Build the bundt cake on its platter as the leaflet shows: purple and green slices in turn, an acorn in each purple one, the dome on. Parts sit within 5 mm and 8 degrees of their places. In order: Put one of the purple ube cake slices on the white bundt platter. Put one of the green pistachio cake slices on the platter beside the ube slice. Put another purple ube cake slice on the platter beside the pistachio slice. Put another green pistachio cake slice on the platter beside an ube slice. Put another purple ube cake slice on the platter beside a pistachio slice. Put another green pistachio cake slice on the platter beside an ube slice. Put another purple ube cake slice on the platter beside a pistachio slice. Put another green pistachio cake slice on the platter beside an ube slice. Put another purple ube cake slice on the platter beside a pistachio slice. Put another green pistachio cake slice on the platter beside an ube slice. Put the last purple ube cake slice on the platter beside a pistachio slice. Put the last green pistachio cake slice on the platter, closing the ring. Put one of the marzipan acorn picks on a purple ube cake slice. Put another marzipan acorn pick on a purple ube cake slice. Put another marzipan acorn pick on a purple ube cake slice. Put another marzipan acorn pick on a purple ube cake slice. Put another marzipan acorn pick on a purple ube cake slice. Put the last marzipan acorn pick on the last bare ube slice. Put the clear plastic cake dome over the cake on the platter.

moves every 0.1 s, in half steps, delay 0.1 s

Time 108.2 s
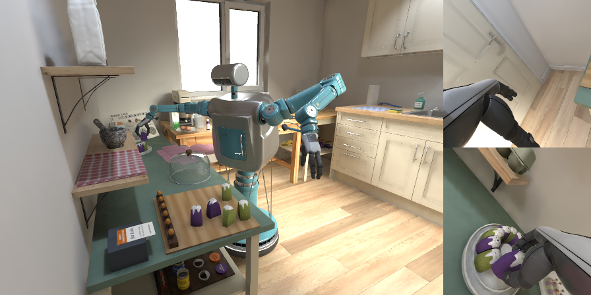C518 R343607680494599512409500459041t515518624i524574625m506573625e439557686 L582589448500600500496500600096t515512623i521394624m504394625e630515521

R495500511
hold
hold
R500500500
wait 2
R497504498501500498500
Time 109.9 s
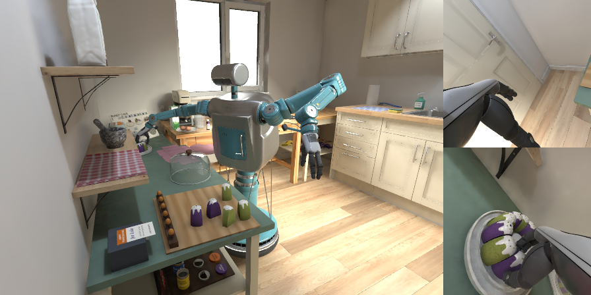C518 R341626682496599515408502460041t515518624i524574625m506573625e433562681 L582589448500600500496500600096t515512623i521394624m504394625e630515521

R501506498t500499500i500501500m500501500
Rt500499500i500502500
Rt500498500i500502500m500502500
Rt500498500i500502500m500502500
Rt500495500i500506500m500507500
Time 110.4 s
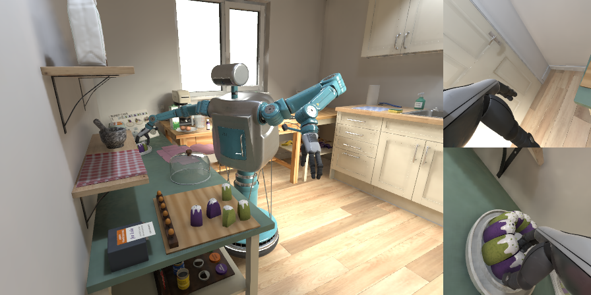C518 R341627682496599515408502460046t515515624i524576625m506575625e433562681 L582589448500600500496500600096t515512623i521394624m504394625e630515521

Rt500495500
Rt501497500
R500496500m500502500
R499476502t500499500i500503500m500503500
R502454497
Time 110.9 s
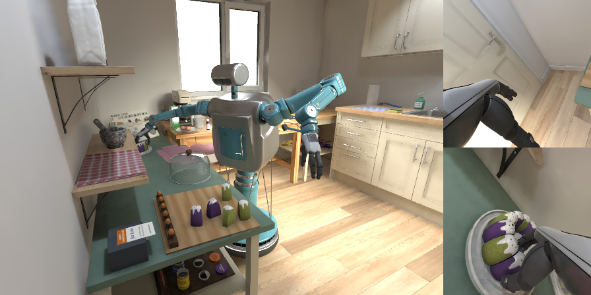C518 R341626682496599515408502460056t515511624i524582625m507582625e433562681 L582589448500600500496500600096t515512623i521394624m504394625e630515521

R516436472500498500500
R529430444500494500500
R540450415500492500500t500499500e536488522
R546478393498490499500e528492516
R551496383498488499500e522496511
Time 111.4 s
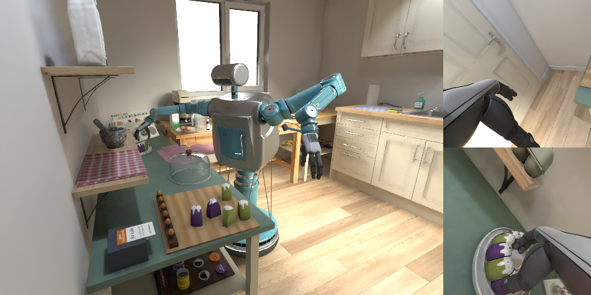C518 R347612668495599515410502456060t515510624i524584625m507584625e440557686 L582589448500600500496500600096t515512623i521394624m504394625e630515521

R554500383498488499500e512496507
R556502383498488499500e502494501
R556502383498488499500e494494498
R558500384498488499500e488502493
R558498387498488499500e480502490
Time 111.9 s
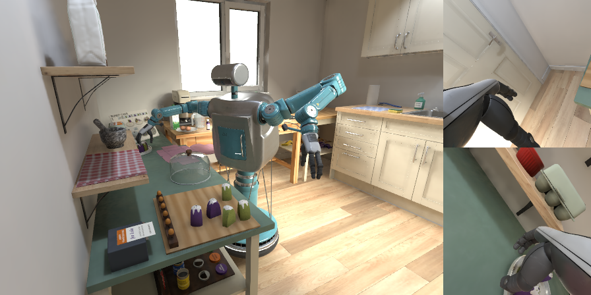C518 R364611633493599514416502445060t515509624i524584625m507584625e441556687 L582589448500600500496500600096t515512623i521394624m504394625e630515521

R560500388498488499500e470502483
R560500388498486499500
R560502385498486499500
R557500385498488499500
R555500384500488500500
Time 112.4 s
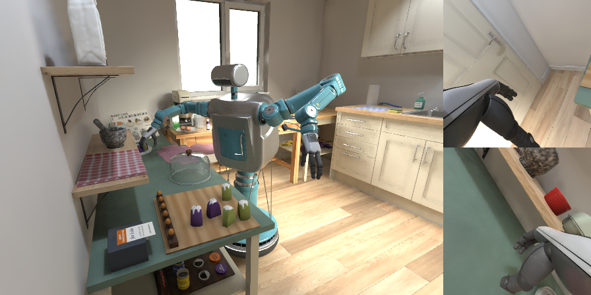C518 R380611602492599512423501436060t515509624i524584625m507584625e429555680 L582589448500600500496500600096t515512623i521394624m504394625e630516521

R554500383500488500500
R549500382498488499500
R545500381498488499500
R543500380500488500500e426482388
R544500379500488500500e435478378
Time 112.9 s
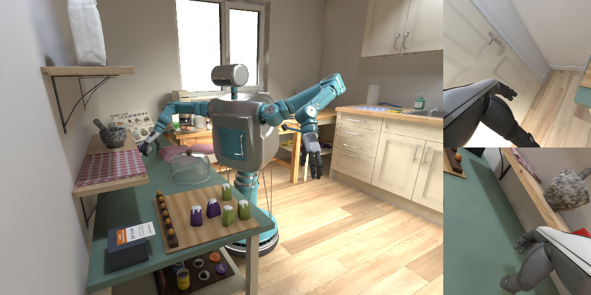C518 R392611574491599511430502429060t515509624i524584625m507584625e412553662 L582589448500600500496500600096t515512623i521394624m504394625e630516521

R541498379499488502500e449480373
R543500380497488500500e463486371
R547500381497490500500
R552498382498490499500
R558498387500490500500
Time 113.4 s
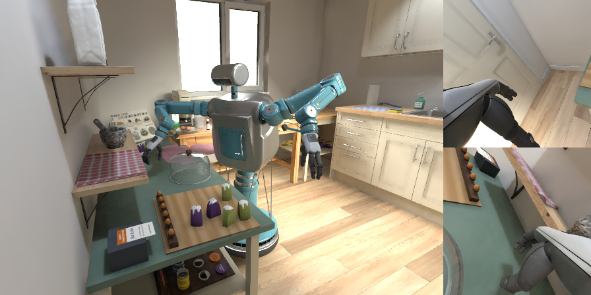C518 R404611541489599510437501422060t515509624i524584625m507584625e400548627 L582589448500600500496500600096t515512623i521394624m504394625e630515521

R566500392500490500500e510498378
R577500398497490500500e520498385
R587498405497490500500e530500388
R596500417497490500500e538502394
R603500427498492499500e544504399
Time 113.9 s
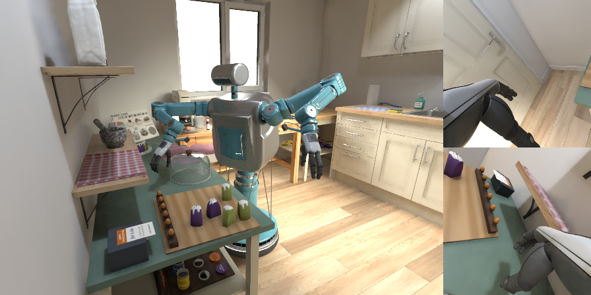C518 R424611514489599508445501417060t515509624i524584625m507584625e404548594 L582589448500600500496500600096t515512623i521394624m504394625e630515521

R611500437500492500500e553506405
R615500445499492502500e559506409
R618498450497494500500e564506416
R619500456498494499500e571508420
R618500457500494500500e579506426
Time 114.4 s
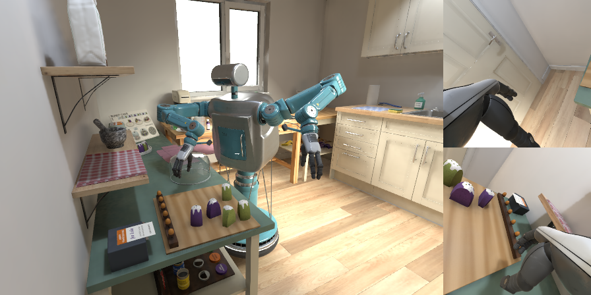C518 R455611498488599507450500413060t515509624i524584625m507584625e419549569 L582589448500600500496500600096t515512623i521394624m504394625e630515521

R613502461500494500500e580520435
R591508467e566544454
R561514475498498499500e547554473
R529510487e525536489
R510504497
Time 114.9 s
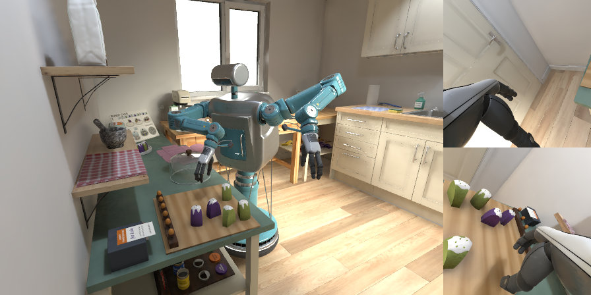C518 R478613489488599507453500412060t515509624i524584625m507584625e438559554 L582589448500600500496500600096t515512623i521394624m504394625e630515521

hold
hold
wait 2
B501502500
B505511500
B511523501
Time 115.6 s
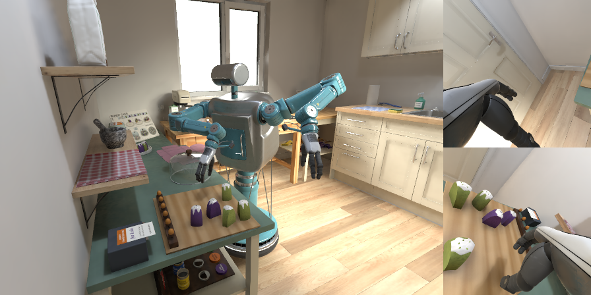C518 R479613489488599506453500412060t515509624i524584625m507584625e438559553 L582589448500600500496500600096t515512623i521394624m504394625e630515521

B516535501
B520544501
R501500498 B523551501
B525554501
B525554501
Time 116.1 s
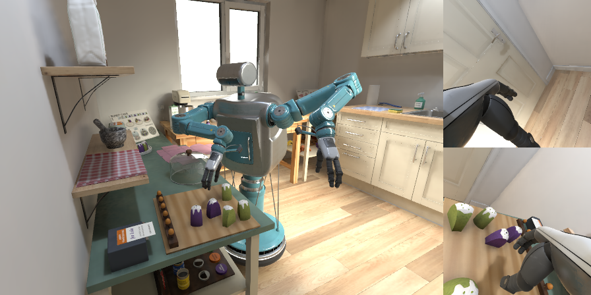C518 R488613469488599506454500411060t515509624i524584625m507584625e448559533 L591589428500600500496500600096t515512623i521394624m504394625e640515501

B523552502
B521547502
B518540501
B514530500
B509519500
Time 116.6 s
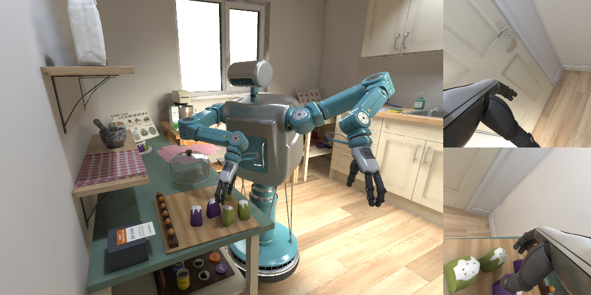C518 R502613441488599506454500411060t515509624i524584625m507584625e461559505 L605589400500600500495500600096t515512623i521394624m504394625e653515474

hold
hold
hold
hold
hold
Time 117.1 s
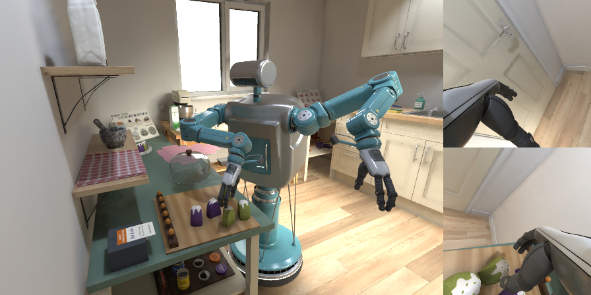C518 R504613436488599506454500411060t515509624i524584625m507584625e463559500 L607589396500600500495500600096t515512623i521394624m504394625e655515469

hold
hold
R498508503
R496518505e496522505
R496526505e500540507
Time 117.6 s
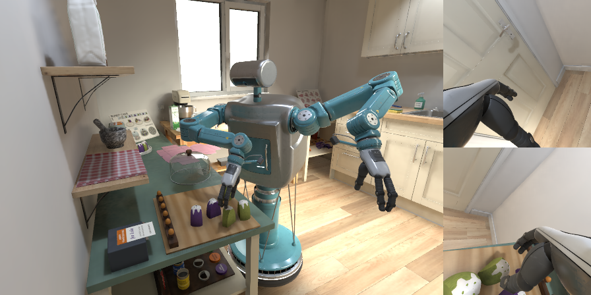C518 R504614436488599506454500411060t515509624i524584625m507584625e463559500 L607589396500600500495500600096t515512623i521394624m504394625e655515469

R499534502e504550508
R500548500e508554509
R500556500t500504500i500497500m500497500e510554510
R502546501t500506500i500494500m500495500e507540508
R500530500m500495500
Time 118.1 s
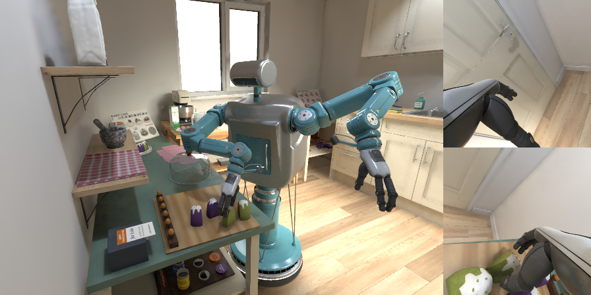C518 R503624437488599506454500411059t515510624i524584625m507584625e464572503 L607589396500600500495500600096t515512623i521394624m504394625e655515469

R500514500t500505500i500495500m500495500
Rt500499500i500495500m500495500
Ri500500501m500495500
R500502500t500503500i500499500m500499500
Rt501509500i500499500
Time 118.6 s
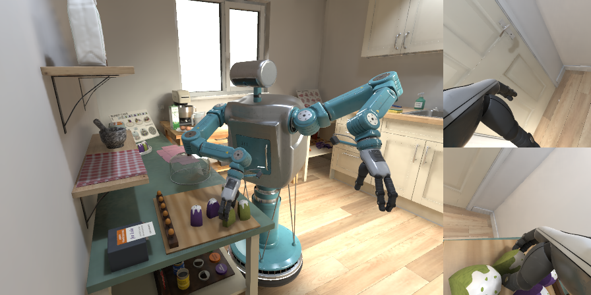C518 R503628437488599506454500411050t515512624i524578626m507576626e464575503 L607589396500600500495500600096t515512623i521394624m504394625e655515469

Rt501513499i499496499m500498499
Rm500497499
R500502500t501511499i499493500m500494499
hold
Ri500493499
R500488500
R500466500
R496434502
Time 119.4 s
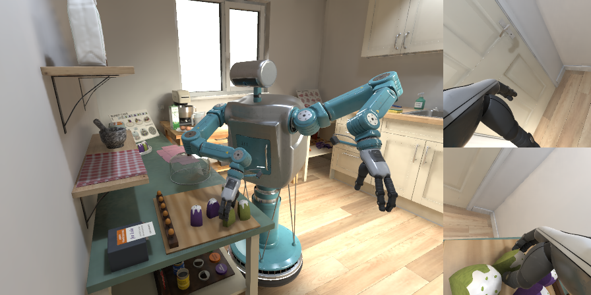C518 R504628437488599506454500411044t515517624i524576625m507576625e464574503 L607589396500600500495500600096t515512623i521394624m504394625e655515469

R492406507e484450495
R472406524e461430506
R442432552t500511499i499494500m499495499e431442534
R417464573502500501500e412470562
R405486582e407490583
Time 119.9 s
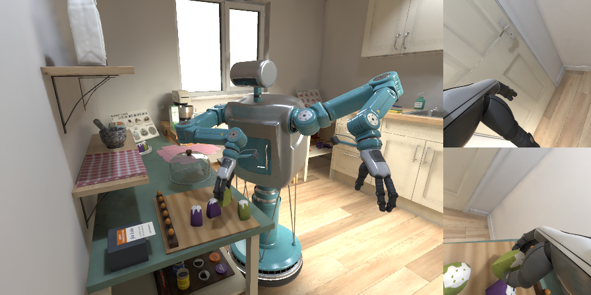C518 R497608443488599506454500411042t515518624i524576625m507575625e455562506 L608589395500600500495500600096t515512623i521394624m504394625e655515469

R403496585e413496595
R401500584e420498605
R401502584e429496614
R403502585e439496624
R406500585e451502631
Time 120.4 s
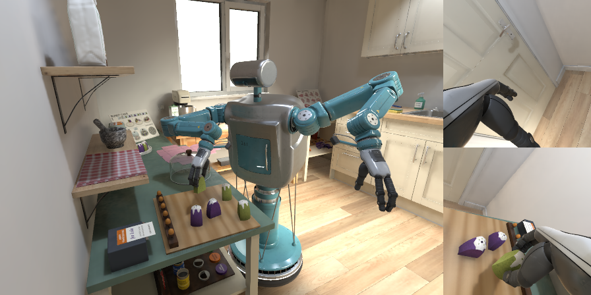C518 R471606465488599506454499411041t514519625i524575626m506575625e433560532 L607589396500600500495500600096t515512623i521394624m504394625e655515469

R407500586
R408500589
R408500589502502501500
R411500591
R414500593501504498500
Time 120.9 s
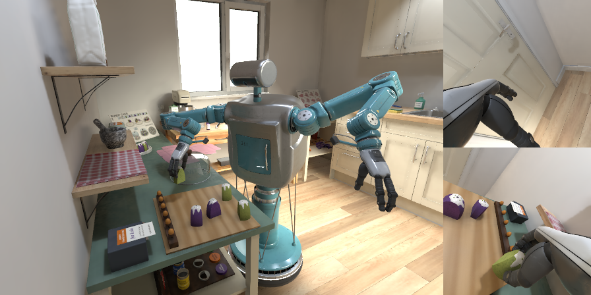C518 R444606490487599506454500411041t514519625i524575626m506574625e425558577 L607589396500600500495500600096t515512623i521394624m504394625e655515469

R418500599
R421500601500504500500
R426498602
R429498604502504501500
R432498609
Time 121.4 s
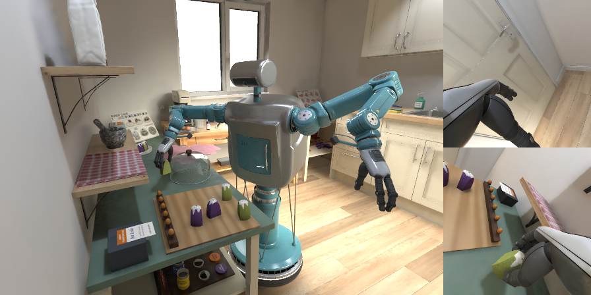C518 R423605517488599507452500412041t514519625i524575626m506574625e438551611 L607589396500600500495500600096t515512623i521394624m504394625e655515469

R436500612500504500500e576478583
R438500611500504500500e574484569
R443500612500504500500e570484556
R444498613500504500500e566480548
R445500616502504501500e559484538
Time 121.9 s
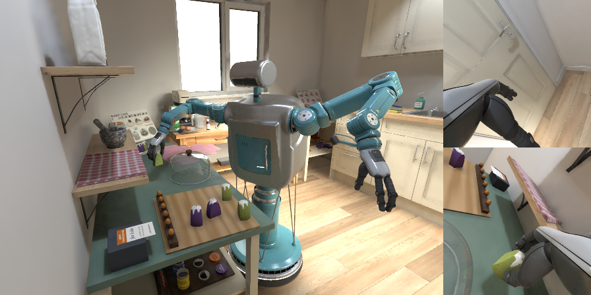C518 R406605547488599507449500414041t514519625i524575626m506574625e458545629 L607589396500600500495500600096t515512623i521394624m504394625e655515469

R445500616502504501500e549490528
R446500614503504500500e539498521
R446498614500504500500e527508515
R446500614500504500500e516516509
R444500613502504501500
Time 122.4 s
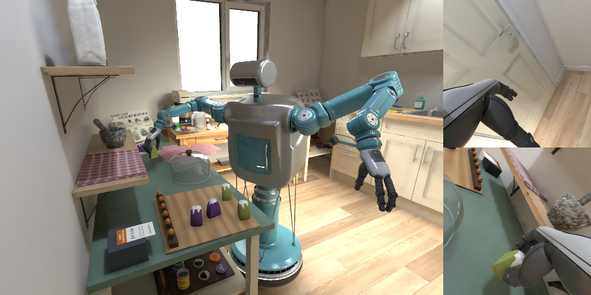C518 R392605575488599507445500416041t514519625i524575626m506574625e466545634 L607589396500600500495500600096t515512623i521394624m504394625e655515469

R443500612502504501500
R441498608502506501500
R437500603
R443500585503504500500
R455500559
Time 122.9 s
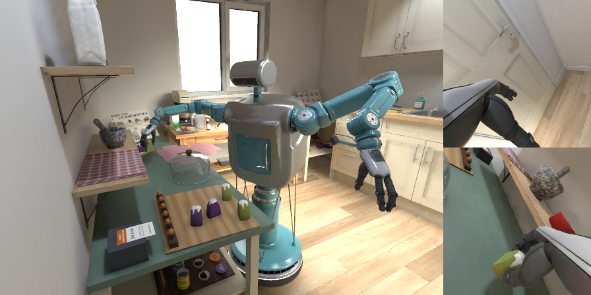C518 R377605605488599508442499418041t514519625i524575626m506574625e463550633 L607589396500600500495500600096t515512623i521394624m504394625e655515469

R471498533502502501500
R486498512
hold
hold
hold
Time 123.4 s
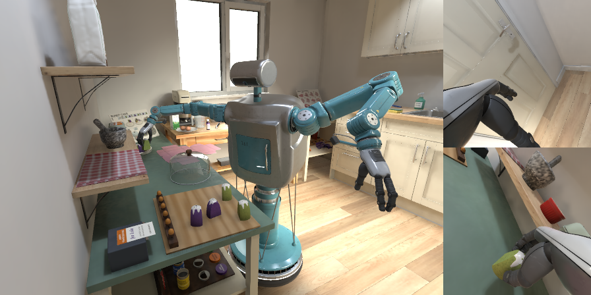C518 R370605613488599508441500419041t514519625i524575626m506574625e458551629 L607589396500600500495500600096t515512623i521394624m504394625e655515469

B499497500
B495490500
B491481500
B486471499
B482462499
